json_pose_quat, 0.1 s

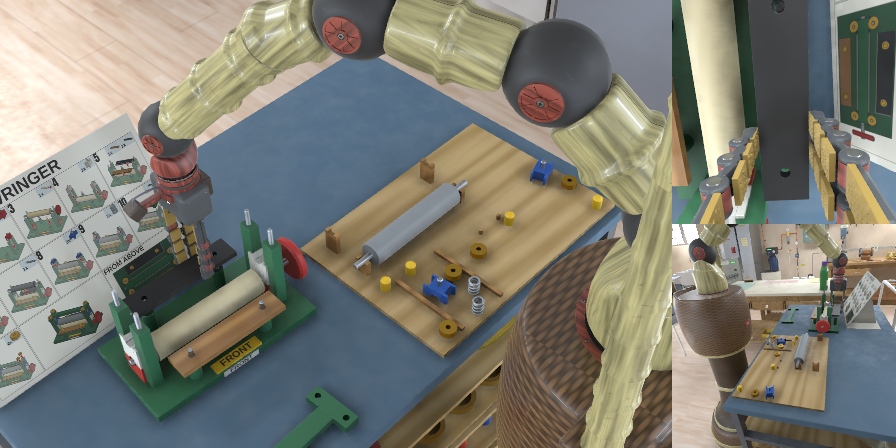R 696 244 967, -1 -1 -100, 100 -5 -1, 43. Base. Camera -245 782 2110, 52 -47 -71, -70 -71 -4
{"arm": {"position": [0.696, 0.244, 0.967], "rotation": [0.000, -0.724, -0.690, 0.004], "gripper": 0.043}, "base": [0.000, 0.000, 0.000]}

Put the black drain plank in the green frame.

{"arm": {"position": [0.696, 0.245, 0.963], "rotation": [0.000, -0.724, -0.690, 0.003], "gripper": 0.034}}
